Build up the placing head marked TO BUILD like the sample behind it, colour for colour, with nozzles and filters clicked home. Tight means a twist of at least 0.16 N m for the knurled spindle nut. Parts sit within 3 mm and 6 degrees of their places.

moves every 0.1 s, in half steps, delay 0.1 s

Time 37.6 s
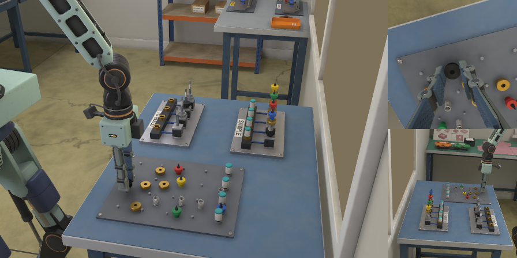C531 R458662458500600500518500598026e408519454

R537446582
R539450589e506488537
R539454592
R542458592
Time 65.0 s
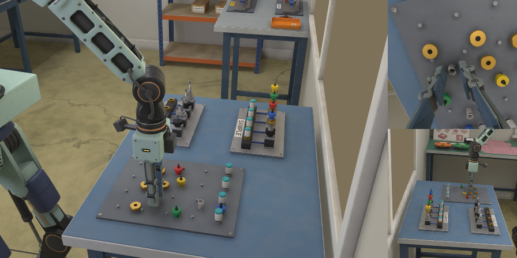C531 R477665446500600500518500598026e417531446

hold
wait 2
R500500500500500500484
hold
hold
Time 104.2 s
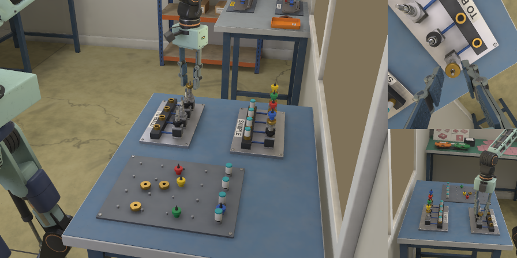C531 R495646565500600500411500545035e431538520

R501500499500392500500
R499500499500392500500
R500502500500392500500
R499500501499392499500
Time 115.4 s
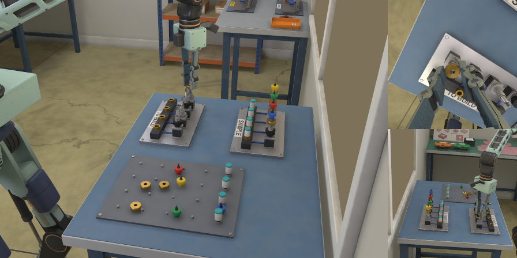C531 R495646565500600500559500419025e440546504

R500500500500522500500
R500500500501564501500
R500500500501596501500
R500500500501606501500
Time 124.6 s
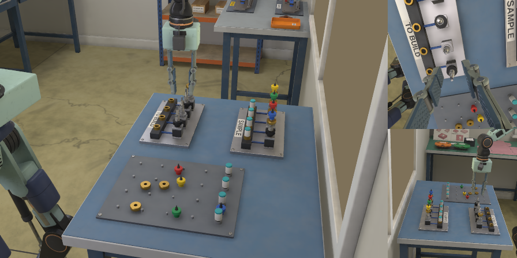C531 R490635526500600500600500496037e414521521

R487520394499412501500
R487524394499412501500
R485526393499412501500
R485526393499412501500
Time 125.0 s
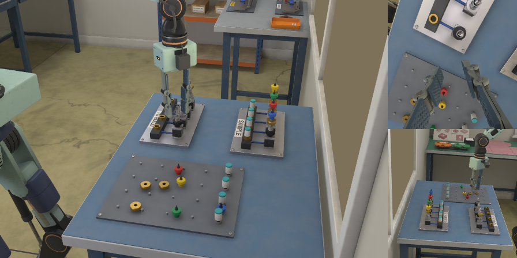C531 R486640503500600500581500559037e416517506

R487528394500412500500
R485532395499412499500
R485536395499412499500
R487538402499412501500
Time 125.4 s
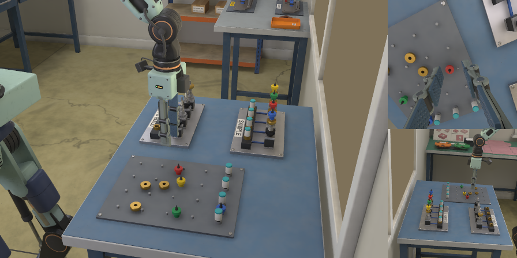C531 R483646482500600500535500594037e418517490

R488540410499412501500
R493536434499412499500
R493532459499418499500
R497518483500448500500
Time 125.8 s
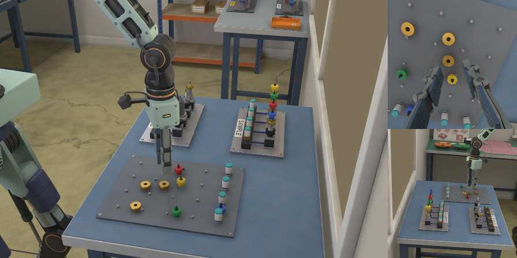C531 R481654463500600500469500595037e421521474

hold
hold
R500500500
hold
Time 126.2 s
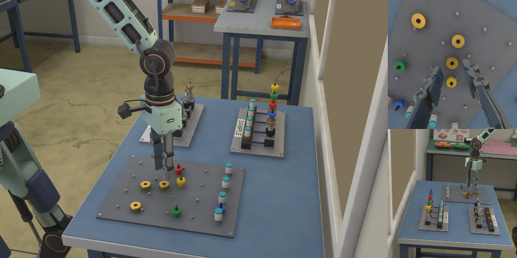C531 R480656461500600501448499585037e421523471

R500506500
R500514500
R500526500
R501534501
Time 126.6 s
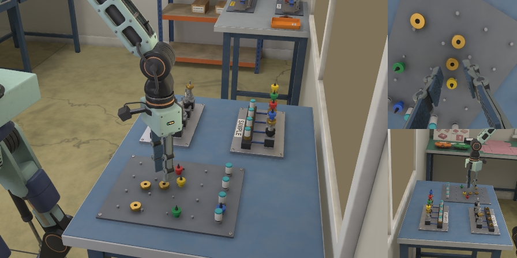C531 R480659461500600501448499586037e422523470

R501534501
R500528500
R500520500
R500512500
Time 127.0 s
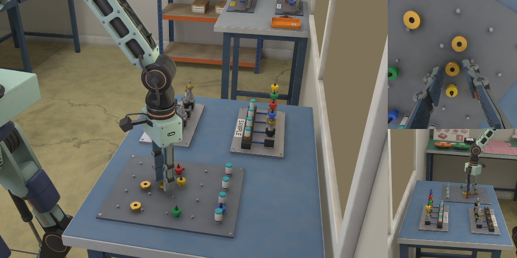C531 R481665461500600501448499586037e425527470

R500506500
hold
hold
R500500500499500499482
hold
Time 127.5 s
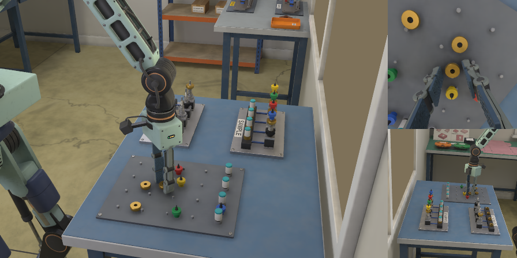C531 R481667461500600501448499586037e426528469

hold
hold
hold
hold
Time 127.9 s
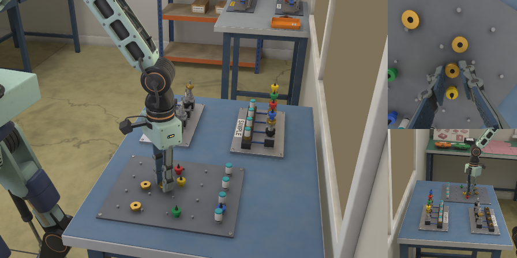C531 R481667461500600500448500586025e426528470

R500500500501500501492
hold
hold
hold
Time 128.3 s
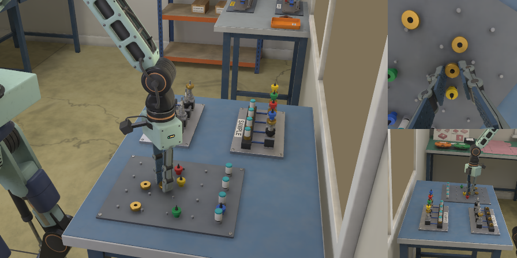C531 R481667461500600501448499586025e426528470

hold
R500480500
R500456506499492499500
R502438530500462500500
R506432557499430501500
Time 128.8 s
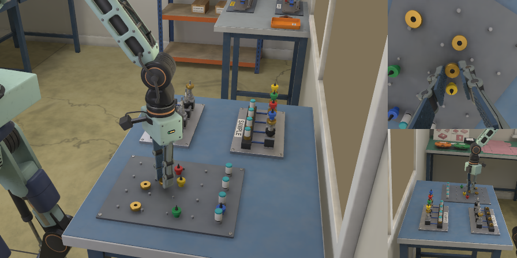C531 R481664461500600500448500585025e424525470

R510438578499414501500
R512446593500410500500
R513454598500410500500e490486524
R513460600500410500500
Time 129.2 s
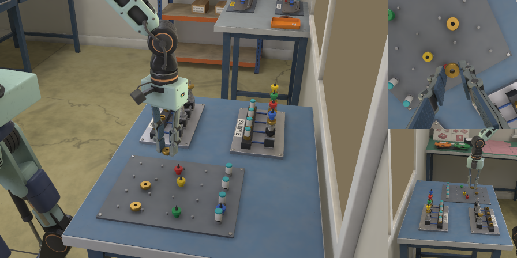C531 R483649478500600500408500539025e418519474

R512466602500412500500
R512468602500412500500
R513470603501412501500
R513474603501412501500
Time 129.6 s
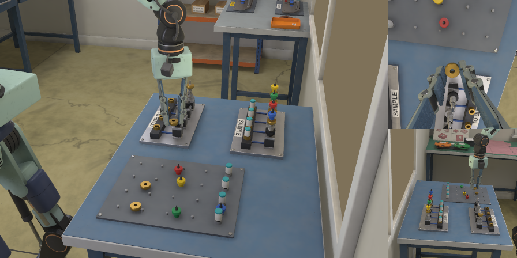C531 R486640500500600499404500472025e418518479

R513476603501412499500
R513478606501410499500
R512484605500412500500
R513490606500412500500
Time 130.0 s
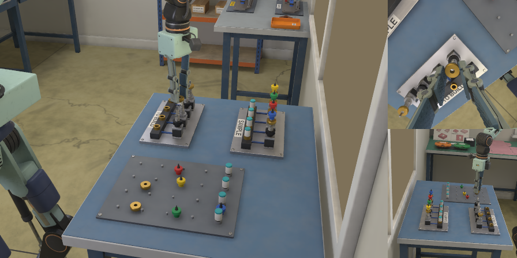C531 R488635520500600500436500423025e423522483

R513496603501412499500
R510504595501412499500
R507518569501412499500
R506526540501418499500
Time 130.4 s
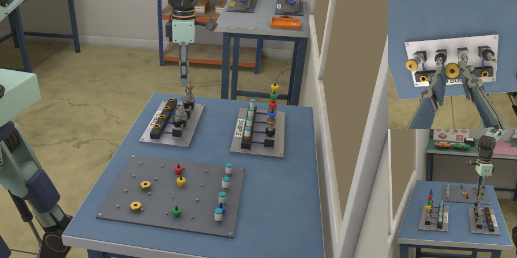C531 R492634545500600500508500400025e432531491

R503516514501450499500
R500504503500482500500
hold
hold
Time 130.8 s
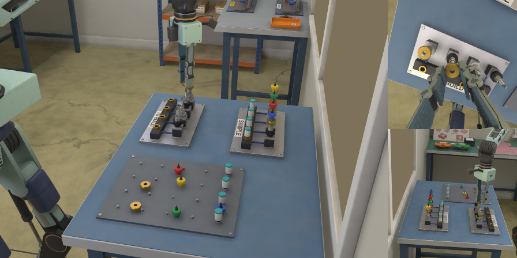C531 R492637550500600500546500411025e435536492

R500506500
R500512500
R500514500
R499514499
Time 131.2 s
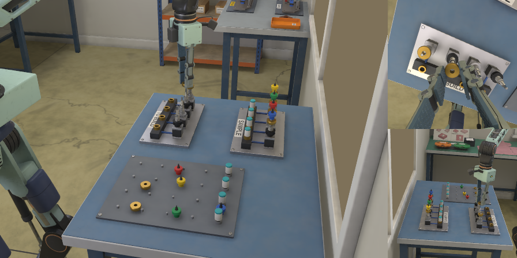C531 R492639550500600500546500411025e436537492

R497516500
R499518501
R500518500
R500518500
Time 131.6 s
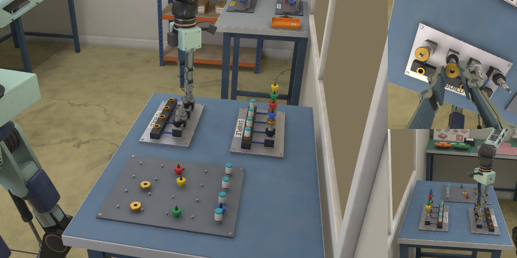C531 R492642550500600500546500411025e437538492

R500514500
R500512500
hold
hold
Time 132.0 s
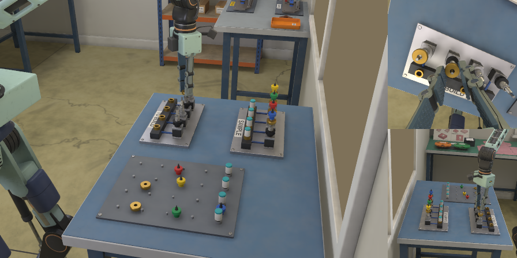C531 R492645550500600500546500411025e438539492

R500502500500546500500
R500502500500592500500
R500502500500608500500
R500502500500610500500
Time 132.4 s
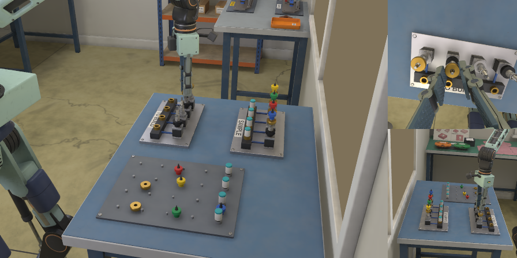C531 R492645550500600500514500401025e436538495

R500502500500610500500
R500502500500610500500
R500502500500608500500
R500502500501608499500
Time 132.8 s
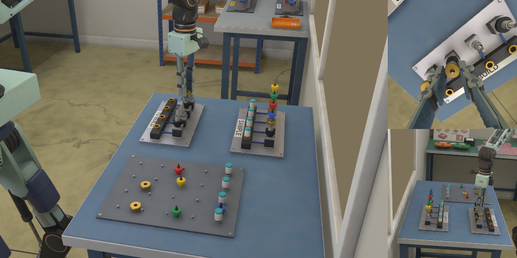C531 R492645550500600500436500423025e433534501

R499502499501608499500
R499502499500608500500
R499502499500608500500
R499502499500610500500
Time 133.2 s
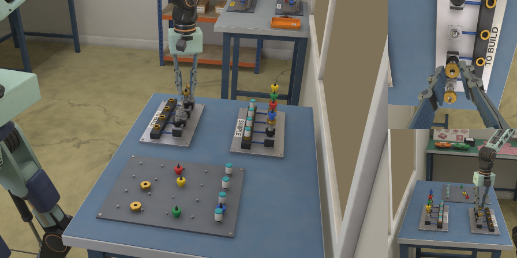C531 R492645550500600500400500495025e430532507

R499502499501610501500
R499502499501608501500
R499502499501608501500
R499502499500608503500
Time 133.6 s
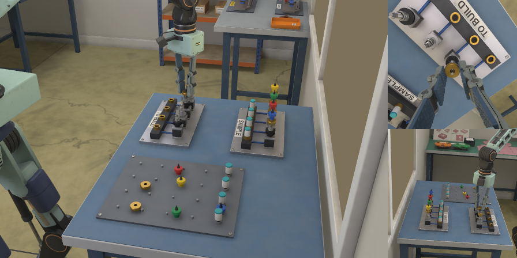C531 R492645550501600500429500570025e427530513

R499502499500608503500
R499502499501610501500
R499502499500608500500
R499502499500608500500
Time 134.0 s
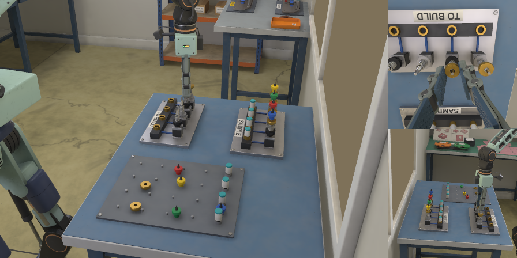C531 R492646550500600500504500600025e424530519

R499502499500610500500
R499502499500610500500
R499502499500608500500
R499502499500608500500
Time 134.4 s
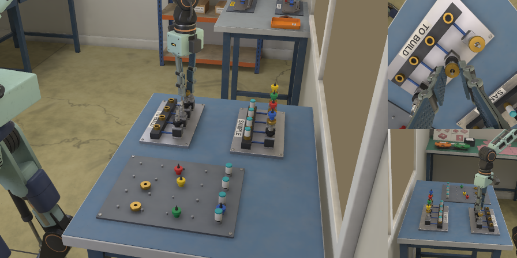C531 R492646550500600500577500564025e421530526

R499502499500608500500
R499502499500608500500
R499502499500608500500
R499502499500608500500
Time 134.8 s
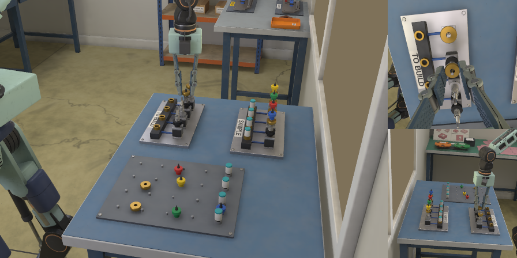C531 R492646550500600500599500487025e419532532

R499502499500608500500
R499502499500608500500
R499502499500602500500
R499502499500594500500e483522540
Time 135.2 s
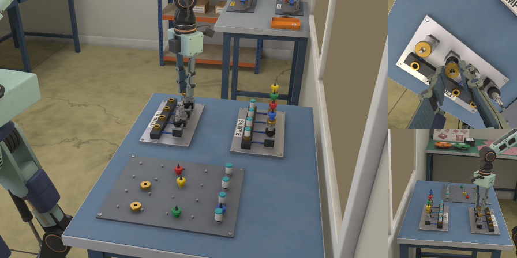C531 R492646550500600500558500419025e416534538

R499502499500566500500e482528544
R499502499500530500500
hold
hold
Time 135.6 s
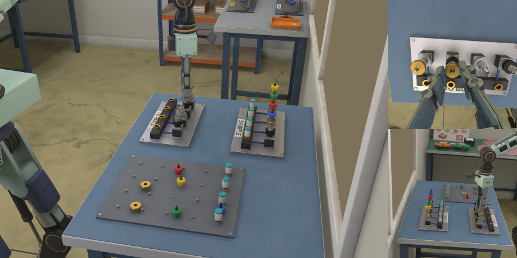C531 R492646550500600500513500401025e413538545

R499502499500498500510
hold
hold
hold
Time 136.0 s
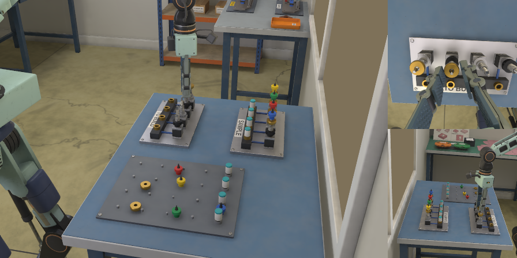C531 R492646550500600500512500401035e413538545

R501500501500490500500
R501500501500450500500
R500498500500410500500
R500498500500394500500
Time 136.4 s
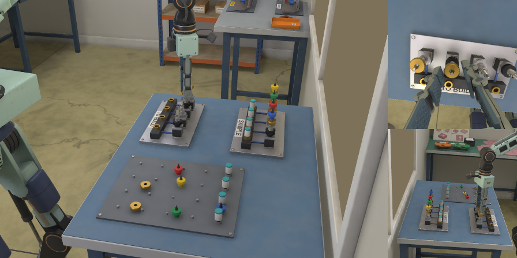C531 R492646550500600500529500404035e414537544

R500500500500390500500
R500500500500390500500
R500498500500392500500
R500500500499392499500
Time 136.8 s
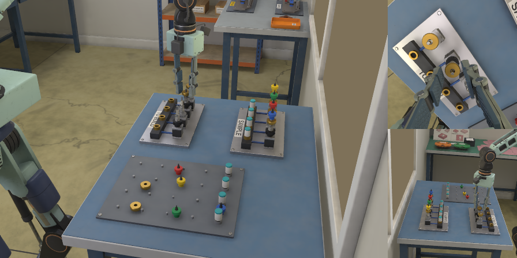C531 R492646550500600500590500456035e416534537

R501500501500390500500
R500500500500392500500
R501500499500392500500e510494479
R500500500500392500500
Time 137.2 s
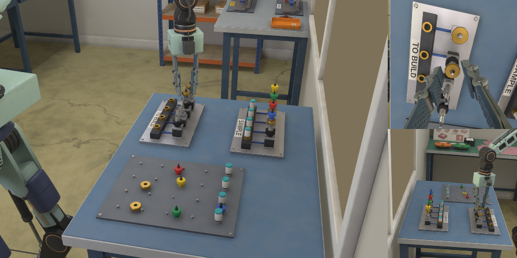C531 R492646550500600500593500536035e419531531

R499500501500392500500
R500500500500392500500
R500500500499392499500
R500500500499392499500
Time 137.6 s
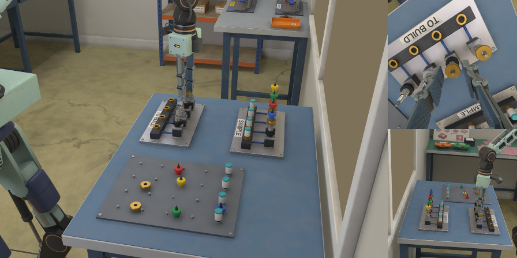C531 R492646550500600500537500593035e422530525

R500500500499392501500
R501500499499390501500
R500500500500390500500
R497500500500392500500
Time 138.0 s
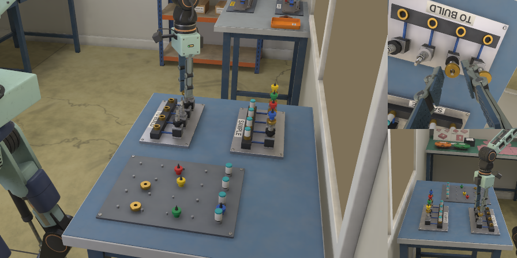C531 R492646550500600500456500590035e425530519

R500500500500392500500
R500502500500392500500
R500500500500392500500
R500500500500392500500
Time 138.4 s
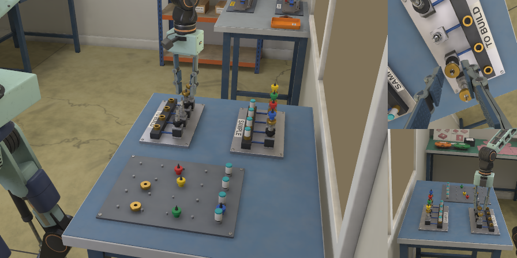C531 R492646550500600500404500528035e428530512

R500500500500390500500
R500500500500392500500
R500500500499392499500
R500500500499392499500
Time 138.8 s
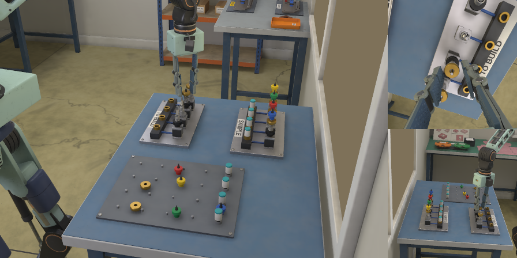C531 R492646550500600500410500457035e431532506

R500500500500392500500
R500500500500392500500
R500502500500392500500
R500500500500392500500
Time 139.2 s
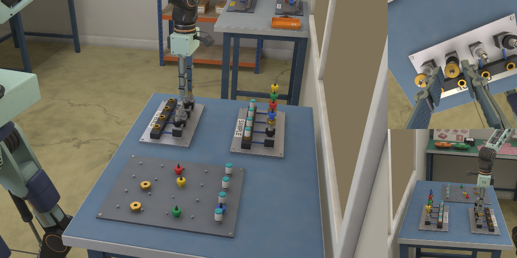C531 R492646550500600500470500404035e434535499

R501500499500402500500
R500500500500442500500
hold
R499500501500498500500
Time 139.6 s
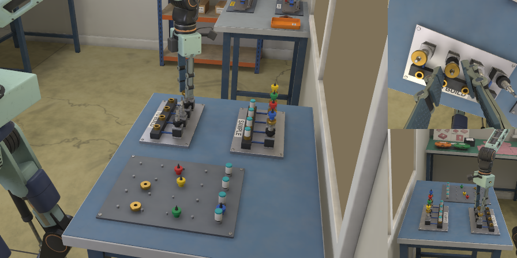C531 R492646550500600500543500410035e436538495

hold
R500500500500500500484
hold
hold
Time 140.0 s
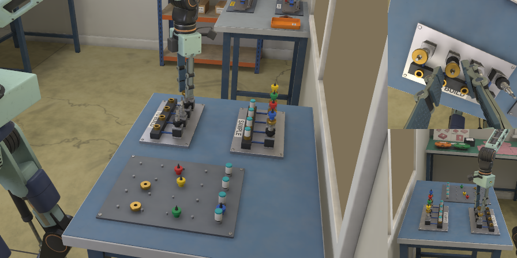C531 R492646550500600500546500411035e436538495

hold
hold
hold
R500500500500512500500
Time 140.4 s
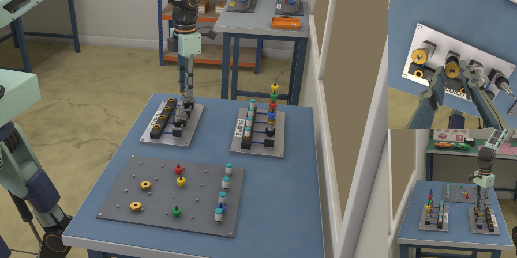C531 R492646550500600500546500411026e436538495

R500500500500552500490
R500502500500590500500
R500502500500606500500
R500502500500608500500
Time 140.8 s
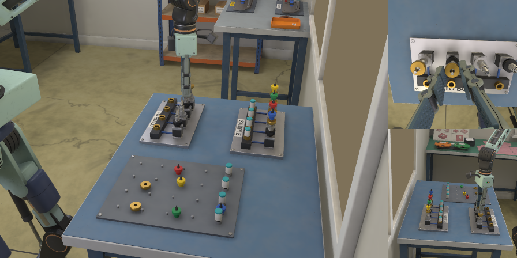C531 R492646550500600500501500400025e435536497

R500502500501608501500
R500502500501610501500
R500502500500608500500
R500502500500608500500
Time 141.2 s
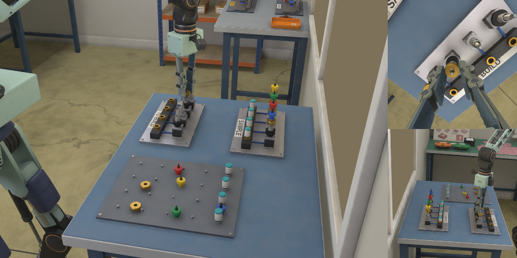C531 R492646550500600500434500424025e432533503

R499502499500608500500e482486535
R499502499500608500500
R499502499500610500500
R499502499500608500500
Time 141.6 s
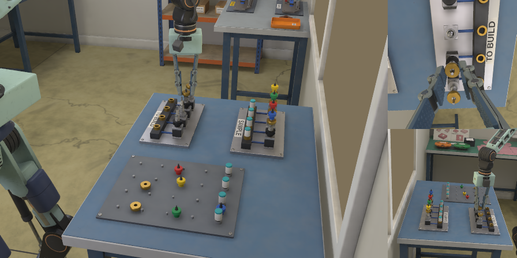C531 R492646550500600500400500507025e429531510

R499502499500610500500
R499502499499608501500
R499502499499608501500
R499502499500608500500
